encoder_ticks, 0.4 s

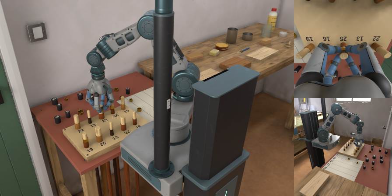R joints 64 -101 26 104 0 49 -7, 453 91 91, 3 2 -100, 72 69 3, 23, tips 0 -20 156, 23 0 157, 0 23 157, -20 0 157. Torso joints 573. Base. Camera -580 645 827, 66 -54 -51, -64 -77 -2
2772,903,2340,3226,2050,2605,1973,23,0,-20,156,23,0,157,0,23,157,-20,0,157,573,0,0,2048

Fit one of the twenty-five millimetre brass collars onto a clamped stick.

2771,903,2359,3236,2050,2575,1973,9,0,-2,147,-9,2,137,2,-9,137,9,2,139,574,0,0,2048
